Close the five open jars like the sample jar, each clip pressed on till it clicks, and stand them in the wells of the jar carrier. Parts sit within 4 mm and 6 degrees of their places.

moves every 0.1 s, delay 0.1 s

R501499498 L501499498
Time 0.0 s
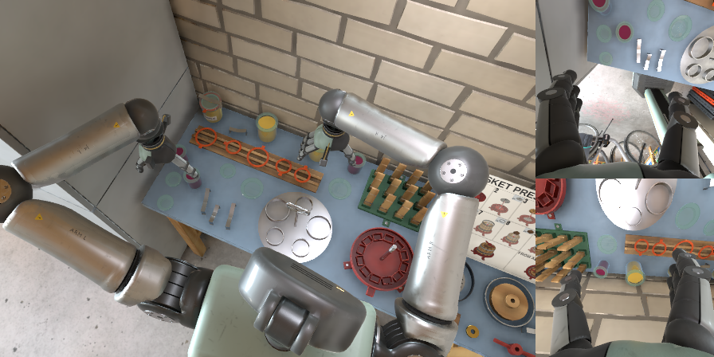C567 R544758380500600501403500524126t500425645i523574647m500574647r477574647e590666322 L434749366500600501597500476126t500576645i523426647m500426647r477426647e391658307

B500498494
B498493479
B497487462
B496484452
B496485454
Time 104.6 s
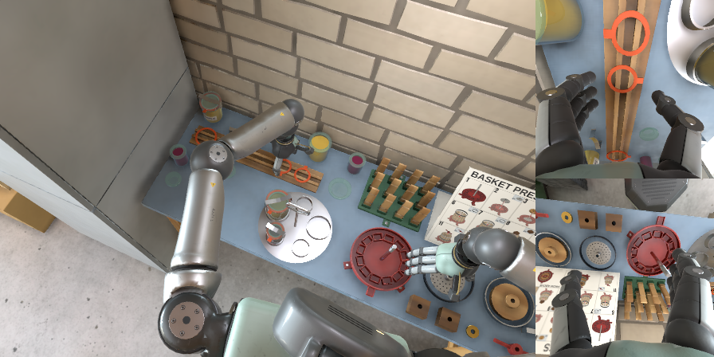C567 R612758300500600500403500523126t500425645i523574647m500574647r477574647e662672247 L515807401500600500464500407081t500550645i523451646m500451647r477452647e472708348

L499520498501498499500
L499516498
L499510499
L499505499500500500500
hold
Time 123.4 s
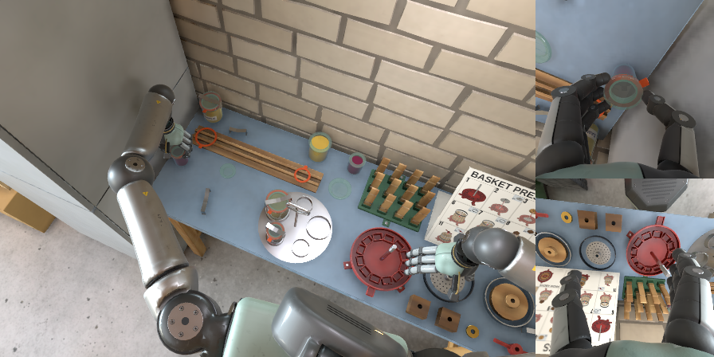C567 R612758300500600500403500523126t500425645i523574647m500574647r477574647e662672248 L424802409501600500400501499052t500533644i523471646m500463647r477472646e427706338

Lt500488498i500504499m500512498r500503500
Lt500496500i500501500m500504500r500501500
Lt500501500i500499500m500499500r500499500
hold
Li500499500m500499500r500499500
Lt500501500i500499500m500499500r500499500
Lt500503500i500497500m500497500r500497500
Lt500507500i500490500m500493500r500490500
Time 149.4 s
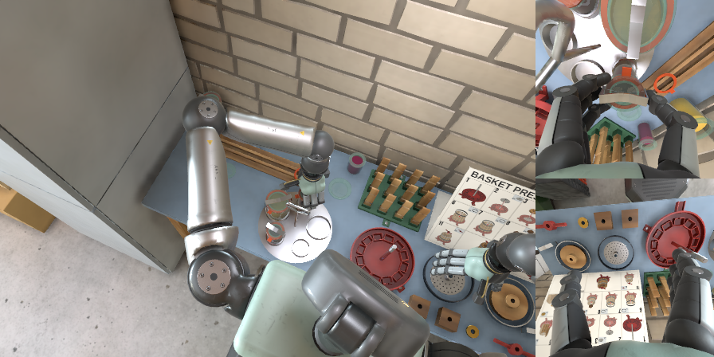C567 R629758297500600500408500539126t500425645i523574647m500574647r477574647e669673237 L534794366499600500472499596058t500537645i523472646m500461647r477473646e468693368

hold
hold
L498499500
L497499500
hold
hold
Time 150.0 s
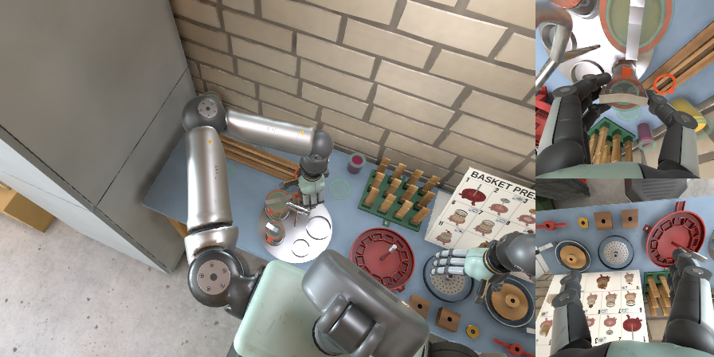C567 R629758297500600500408500539126t500425645i523574647m500574647r477574647e669673237 L534794367499600500472500596058t500537645i523472646m500461647r477473646e467692368

hold
L499503498
L499508498500500499500
L498511498
L498512499
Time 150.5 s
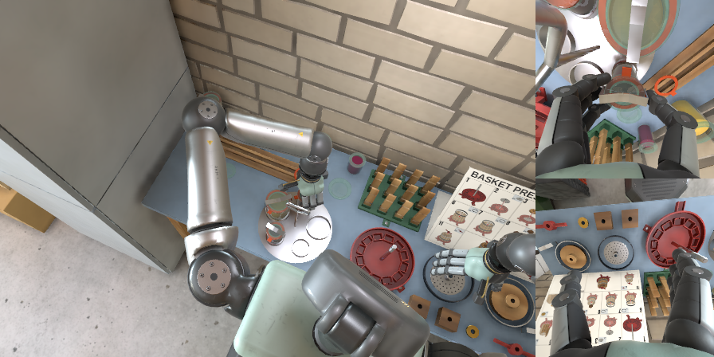C567 R629758297500600500408500539126t500425645i523574647m500574647r477574647e669673237 L534796366500600500472500596058t500537645i523472646m500461647r477473646e467694368

L499512499
L500510499
L500507499
L499504499
hold
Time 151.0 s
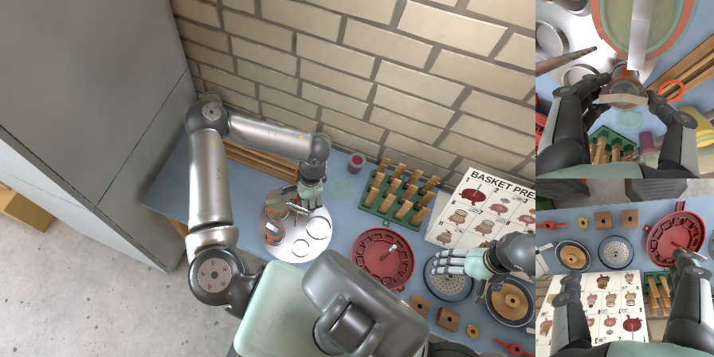C567 R629758297500600500408500539126t500425645i523574647m500574647r477574647e669673237 L534803366500600500472500596058t500537645i523472646m500461647r477473646e468698369

hold
L499501499t500493499i500503499m500507499r500502499
Lt500501500i500501500m500501500r500501500
Li500499500m500499500r500499500
hold
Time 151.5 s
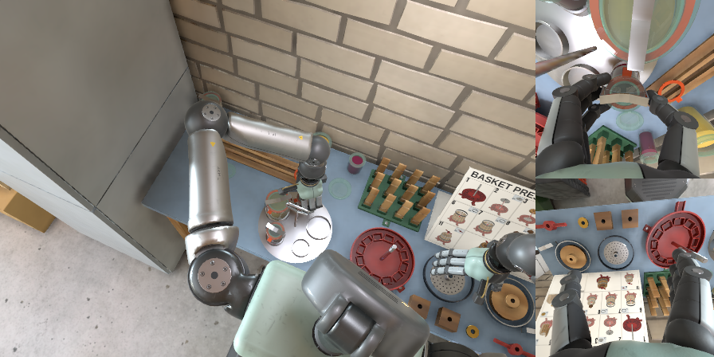C567 R629758297500600500408500539126t500425645i523574647m500574647r477574647e669673237 L534803366500600500472500596059t500538645i523472646m500461647r477473646e468698369

Lt500500499i500498500m500498500r500498500
Lt500501500i500498500r500498500
Lt500504500i500494500m500495500r500494500
Lt500509500i500488500m500492500r500486500
Li500487500m500493500r500486500
Lt500504500m500497500
Lt500500501r500495500
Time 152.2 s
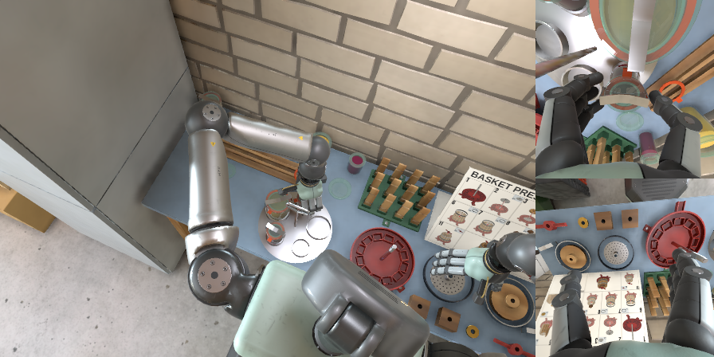C567 R629758297500600500408500539126t500425645i523574647m500574647r477574647e669673237 L533803366500600500472500596076t500546645i523460647m500453647r477460646e468698369

Lt500498500m500502499
L499495500m500503499
L499488500t500499500m500503500
L498479503500501500500
L496471510
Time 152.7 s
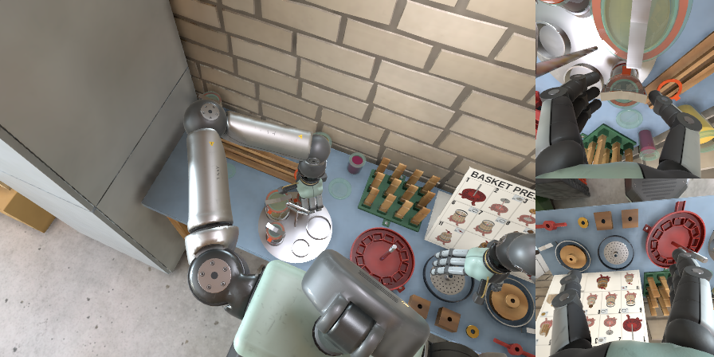C567 R629758297500600500408500539126t500425645i523574647m500574647r477574647e669673237 L533800366500600500472500596072t500545645i523457646m500456646r477457646e467697369

L491473523500503500500
L485485538500505500500e488487496
L476496544500507500500e484493496
L466502542500509500500
L458506536500511500500
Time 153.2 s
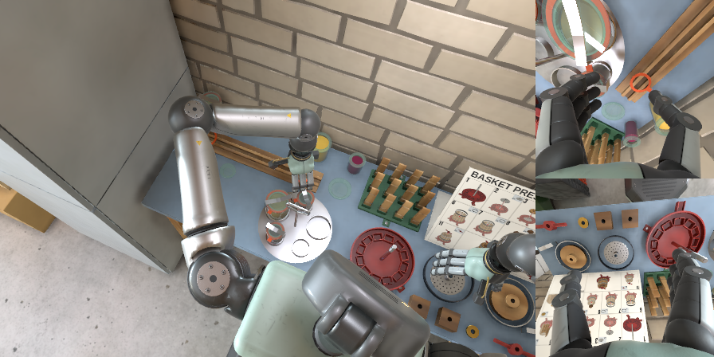C567 R629758297500600500408500539126t500425645i523574647m500574647r477574647e669673237 L525791383500600500481500598071t500545645i523457646m500456647r477457646e460690366

L453507530500511500500
L452507526500512500500
L451508524501512500500e474502491
L451508523501513500500
L451509524501513500500
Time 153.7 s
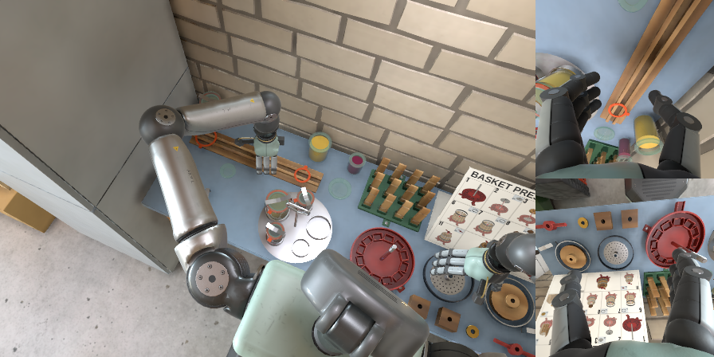C567 R628757297500600500408500539126t500425645i523574647m500574647r477574647e669673237 L499796398500600500503500600071t500545645i523457646m500456647r477457646e445692362

L450509524500513500500e481512492
L451508523500513500500e484512493
L451508523501513500500
L451508523501512500500e489512495
L452508523501511500500
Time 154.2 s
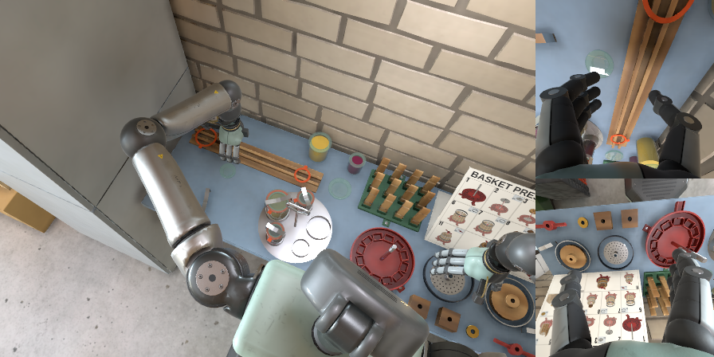C567 R628757297500600500408500539126t500425645i523574647m500574647r477574647e669672237 L474800410501600500525500597071t500545645i523457646m500456647r477457646e434697356

L451508523501510501500e497513499
L454507521500509501500
L460506518500507500500
L468504516501505500500
L477503511501503501500
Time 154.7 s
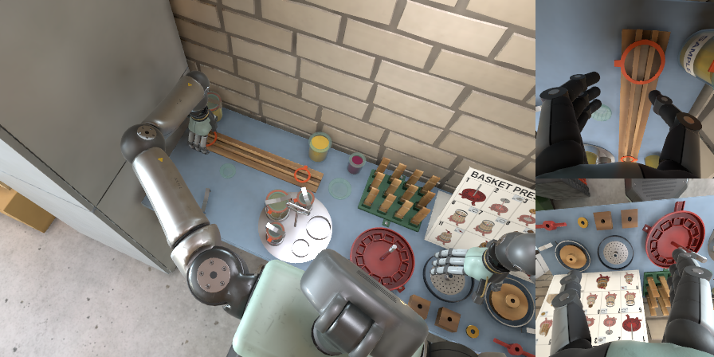C567 R628757297500600500408500539126t500425645i523574647m500574647r477574647e669673237 L447805422501600499543500591071t500545645i523457646m500456647r477457646e432703356

L487501506e505508504
L495499501501501500500
hold
hold
hold
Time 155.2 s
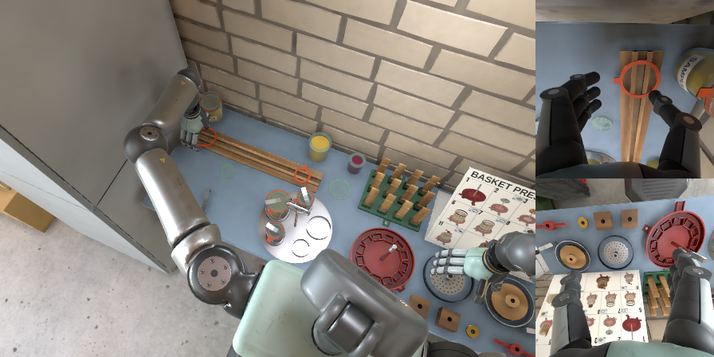C567 R628758297500600500408500539126t500425645i523574647m500574647r477574647e669673237 L442806425501600500545500589071t500545645i523457646m500456647r477457646e433705356

hold
L501499499
L502499498
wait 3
L500501499500502500500t500503500i500496500m500497500r500496500
L500504498499503500500t500507500i500493500m500493500r500493500
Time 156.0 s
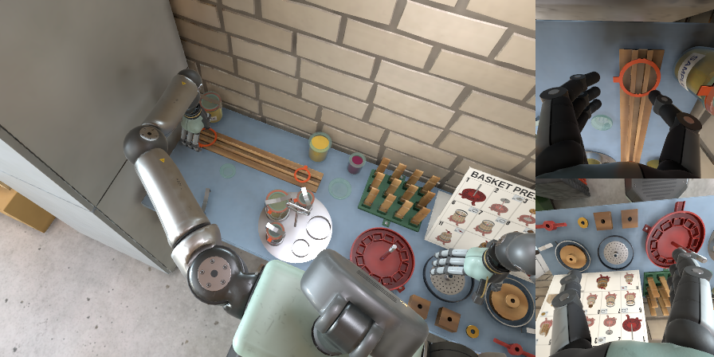C567 R628758297500600500408500539126t500425645i523574647m500574647r477574647e669673237 L442806425500600500545500589071t500545645i523457646m500456647r477457646e433705356

L500506498t500510500i500490500m500490500r500490500
L501506500500501500500t500512500i500489500m500489500r500489500
L503508503t500511500i500489500m500490500r500490500
L505511506i500493500r500493500
L506513508
